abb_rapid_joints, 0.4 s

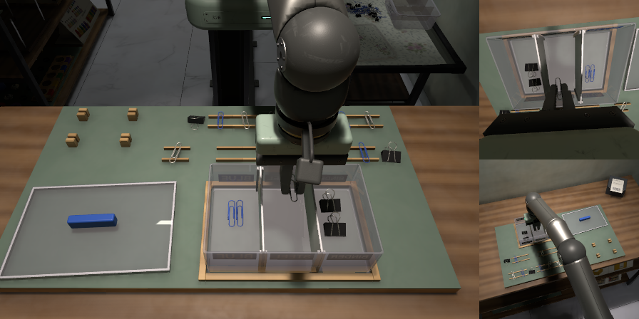R joints -9 58 2 53 -1 70 10, 720 115 101, -1 1 -100, 0 -100 -1, 10. Torso joints 518. Camera 1021 41 519, -64 0 -77, 0 100 0
MoveAbsJ [-8.6,58.0,2.1,52.9,-1.5,69.6,10.3], vmax, fine, tool0;
g_MoveTo 10.4;
Set_torso [517.6];

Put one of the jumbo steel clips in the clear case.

MoveAbsJ [-8.5,62.3,2.0,54.3,-1.6,63.6,10.2], vmax, fine, tool0;
g_MoveTo 0.0;
